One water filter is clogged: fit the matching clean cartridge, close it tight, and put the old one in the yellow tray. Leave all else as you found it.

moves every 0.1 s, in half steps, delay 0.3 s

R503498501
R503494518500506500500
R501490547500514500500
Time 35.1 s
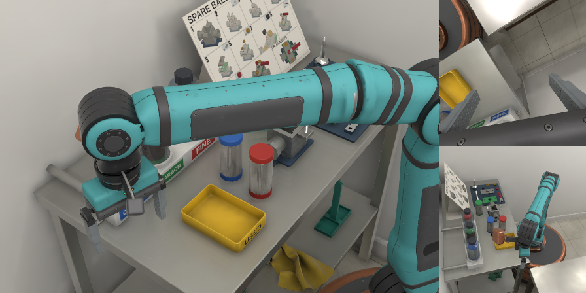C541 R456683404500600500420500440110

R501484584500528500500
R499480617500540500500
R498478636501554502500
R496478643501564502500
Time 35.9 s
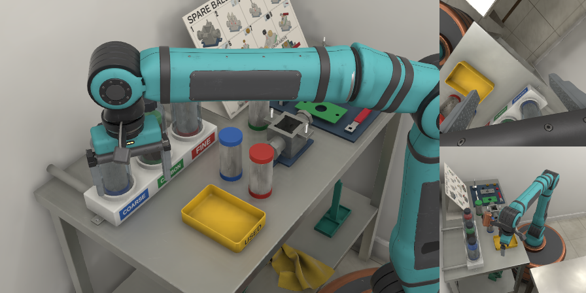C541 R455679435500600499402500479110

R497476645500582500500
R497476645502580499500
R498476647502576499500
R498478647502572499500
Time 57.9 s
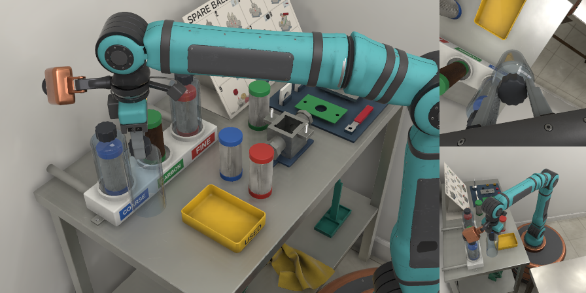C541 R455686455500600500504500400041

R502542499
R504522499
hold
hold
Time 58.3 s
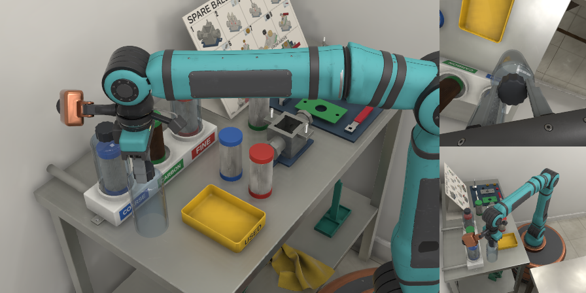C541 R455699455500600500494500400041

hold
R503498501500500500528
hold
hold
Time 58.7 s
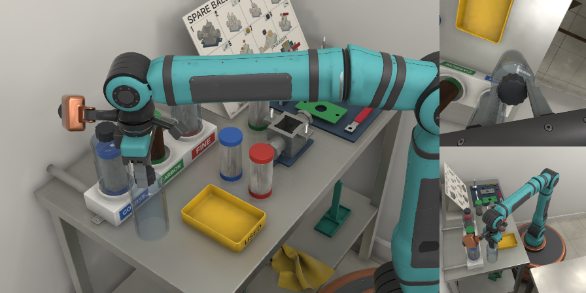C541 R455700455500600500494500400041

R504498499
R504480499501500502500
R503450501501502504500
R509430522502506516500
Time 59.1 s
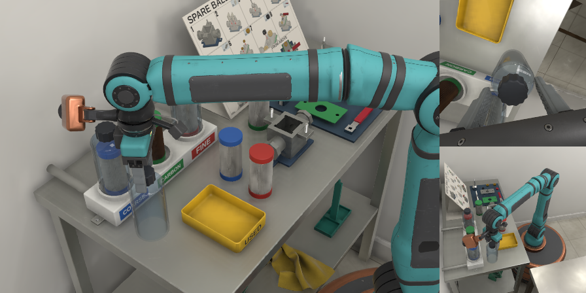C541 R455700455500600500494500400069

R519430559502512533500
R530448592506518547500
R535466605507522555500
R534480607510522558511
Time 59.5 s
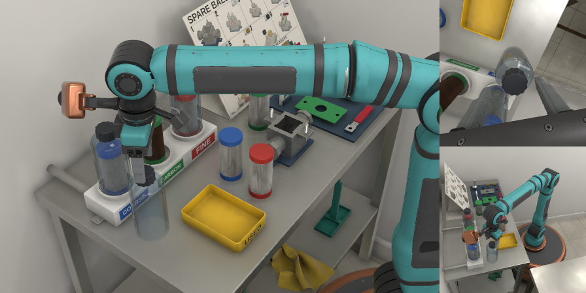C541 R455691459492600501491500400069

R534486607513522559500
R534488607514522557500
R532492608515520554500
R521502597515518544500
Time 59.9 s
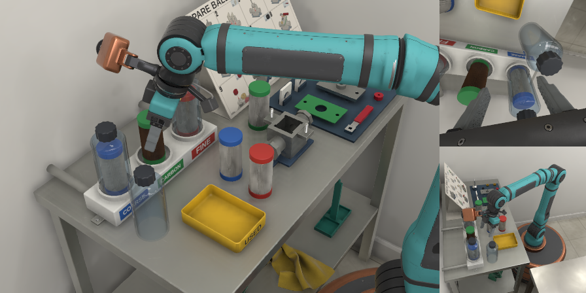C541 R461687477460591508478499402080

R501516573512514532500
R488522546508508520500
hold
hold
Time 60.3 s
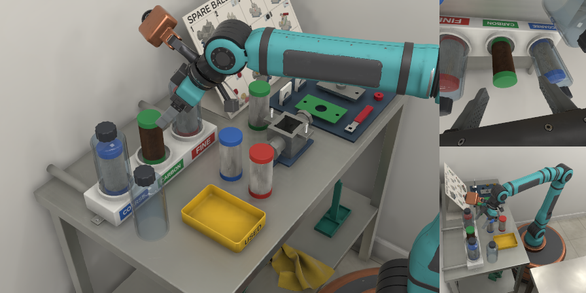C541 R464687494439576520468499405080

hold
R502498499
hold
hold
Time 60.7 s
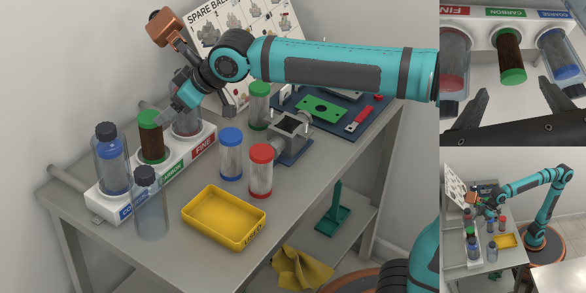C541 R463689496435573523467499406080

R484516504
R468536511
R450556515
R445562519
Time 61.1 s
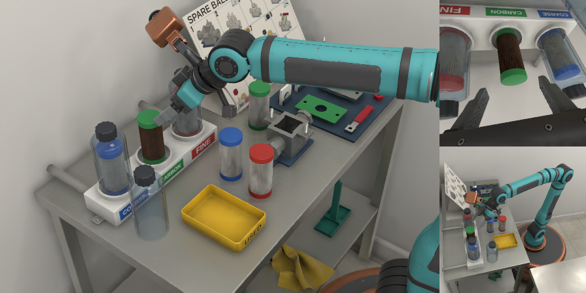C541 R462690497435573523466500406080

R449556518
R456548515
R468536511
R479524506
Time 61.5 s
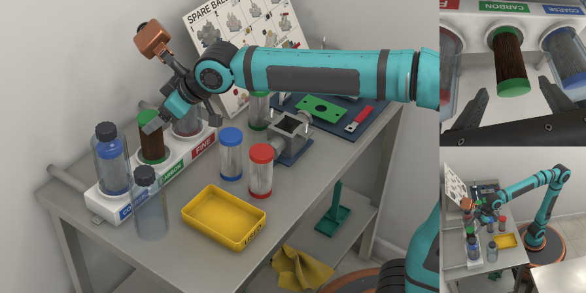C541 R453700500436573523466500406080

R489514504
hold
hold
hold
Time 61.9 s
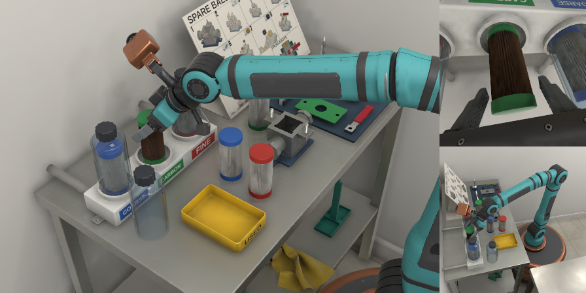C541 R448706502436573523466500406080

R502496499500500500469
hold
hold
hold
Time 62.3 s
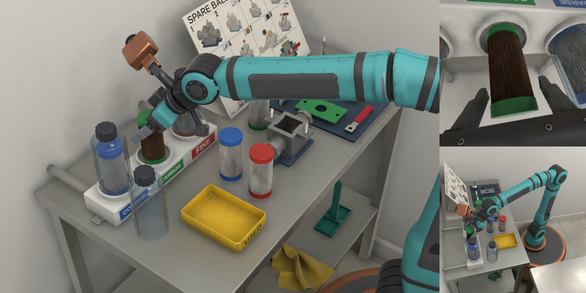C541 R448706502435573523466500406074

hold
R504498499501500502493
R504498499501500502504
hold
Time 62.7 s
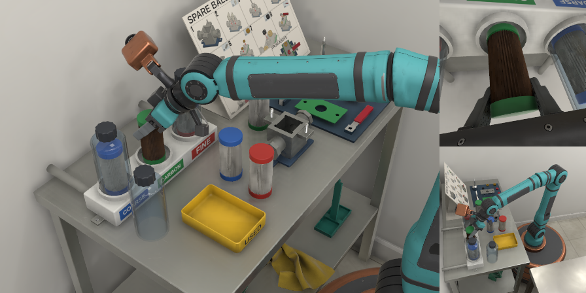C541 R448706502436573523466500406055

R502498499
hold
hold
hold
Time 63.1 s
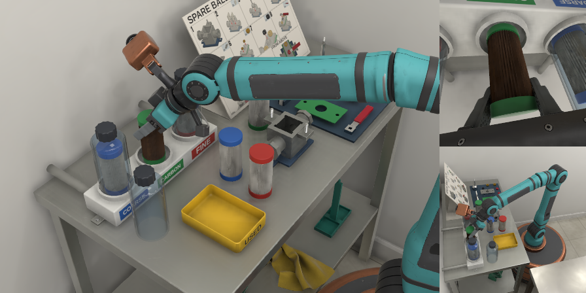C541 R448706502435573523466500406055

hold
R502474499
R502446499
R507416495
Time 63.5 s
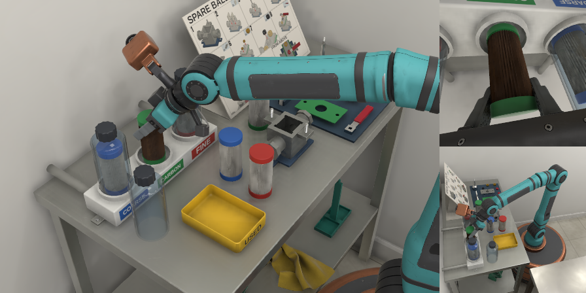C541 R448706502435573523466500406055

R516404485500498500500
R541420458500494500500
R571450429500490500500
R594486407501486502500
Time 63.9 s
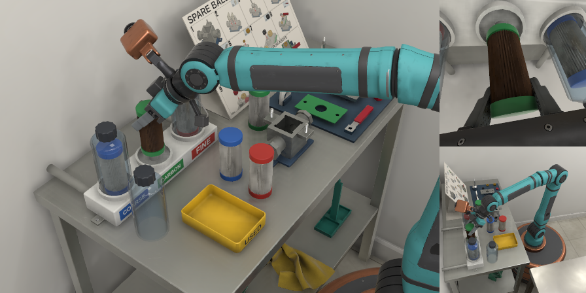C541 R448695501435573523467500406055

R605516396500484500500
R606534394500482500500
R606540392499482498500
R606542392497482499500
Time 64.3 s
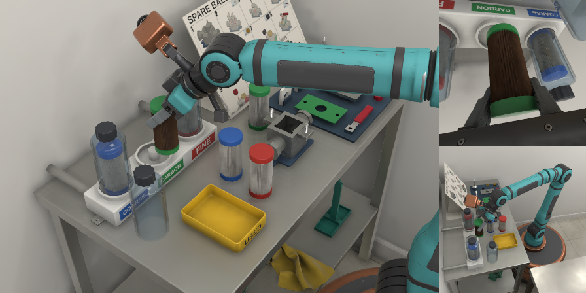C541 R462690487433572519473500404055

R603544395497484499500
R589558409498486501500
R569572430500488500500
R541582458
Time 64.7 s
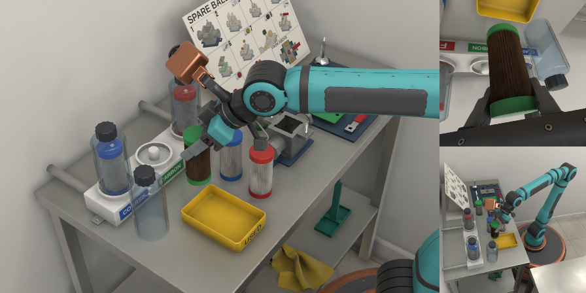C541 R480697468432572511483500401055

R520582479
R505568491
R501550497
R499528498
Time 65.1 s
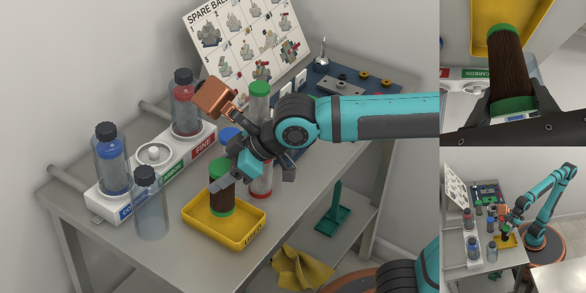C541 R489711459431572508488500401055

hold
hold
hold
R502500499500500500525
